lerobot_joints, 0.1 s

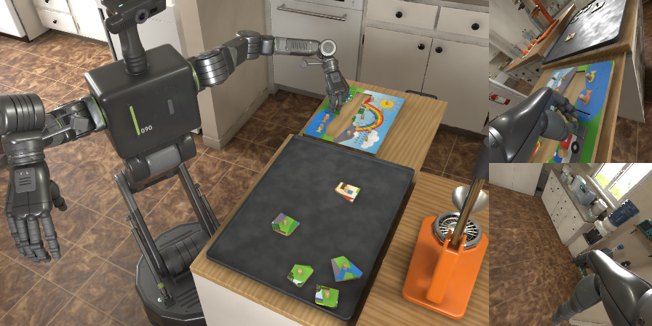R joints 124 46 -80 74 -106 104 -136, 528 -349 461, 0 0 -100, 92 -39 0, 96, tips 15 -12 123, 21 106 124, 4 106 125, -13 107 122, -28 104 102. L joints 115 134 -112 71 118 -71 -85, 71 695 5, 7 0 -100, -96 26 -7, 5, tips 15 -36 124, 24 -54 125, 6 -58 126, -10 -42 59, -21 -41 54. Torso joints 298. Base. Camera 1195 -278 1102, -66 32 -68, 51 86 -8
{"right_j1.pos": 123.9, "right_j2.pos": 46.1, "right_j3.pos": -79.5, "right_j4.pos": 74.3, "right_j5.pos": -106.5, "right_j6.pos": 103.6, "right_j7.pos": -135.9, "right_grip.pos": 100, "right_thumb_x.pos": 14.9, "right_thumb_y.pos": -12.0, "right_thumb_z.pos": 123.1, "right_index_x.pos": 21.1, "right_index_y.pos": 105.6, "right_index_z.pos": 124.2, "right_middle_x.pos": 4.0, "right_middle_y.pos": 106.3, "right_middle_z.pos": 125.3, "right_ring_x.pos": -12.5, "right_ring_y.pos": 106.7, "right_ring_z.pos": 121.6, "right_little_x.pos": -28.1, "right_little_y.pos": 104.4, "right_little_z.pos": 102.2, "left_j1.pos": 114.5, "left_j2.pos": 134.2, "left_j3.pos": -111.5, "left_j4.pos": 71.4, "left_j5.pos": 117.9, "left_j6.pos": -71.3, "left_j7.pos": -84.6, "left_grip.pos": 5, "left_thumb_x.pos": 15.2, "left_thumb_y.pos": -36.4, "left_thumb_z.pos": 124.2, "left_index_x.pos": 24.1, "left_index_y.pos": -54.5, "left_index_z.pos": 125.4, "left_middle_x.pos": 6.3, "left_middle_y.pos": -57.6, "left_middle_z.pos": 125.6, "left_ring_x.pos": -9.7, "left_ring_y.pos": -41.9, "left_ring_z.pos": 59.2, "left_little_x.pos": -21.4, "left_little_y.pos": -40.8, "left_little_z.pos": 53.7, "t1.pos": 297.5, "forward.pos": 0.0, "left.pos": 0.0, "turn_left.pos": 0.0}

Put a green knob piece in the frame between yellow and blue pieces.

{"right_j1.pos": 123.9, "right_j2.pos": 46.1, "right_j3.pos": -79.5, "right_j4.pos": 74.3, "right_j5.pos": -106.5, "right_j6.pos": 103.6, "right_j7.pos": -135.9, "right_grip.pos": 100, "right_thumb_x.pos": 14.9, "right_thumb_y.pos": -12.0, "right_thumb_z.pos": 123.1, "right_index_x.pos": 21.1, "right_index_y.pos": 105.6, "right_index_z.pos": 124.3, "right_middle_x.pos": 3.9, "right_middle_y.pos": 106.3, "right_middle_z.pos": 125.3, "right_ring_x.pos": -12.6, "right_ring_y.pos": 106.7, "right_ring_z.pos": 121.6, "right_little_x.pos": -28.2, "right_little_y.pos": 104.3, "right_little_z.pos": 102.2, "left_j1.pos": 114.6, "left_j2.pos": 134.3, "left_j3.pos": -111.6, "left_j4.pos": 71.3, "left_j5.pos": 117.9, "left_j6.pos": -71.3, "left_j7.pos": -84.7, "left_grip.pos": 0, "left_thumb_x.pos": 15.1, "left_thumb_y.pos": -40.6, "left_thumb_z.pos": 122.9, "left_index_x.pos": 23.3, "left_index_y.pos": -52.4, "left_index_z.pos": 124.9, "left_middle_x.pos": 6.2, "left_middle_y.pos": -54.7, "left_middle_z.pos": 124.2, "left_ring_x.pos": -9.9, "left_ring_y.pos": -41.9, "left_ring_z.pos": 58.7, "left_little_x.pos": -21.7, "left_little_y.pos": -40.7, "left_little_z.pos": 53.4, "t1.pos": 297.5, "forward.pos": 0.1, "left.pos": 0.0, "turn_left.pos": 0.0}
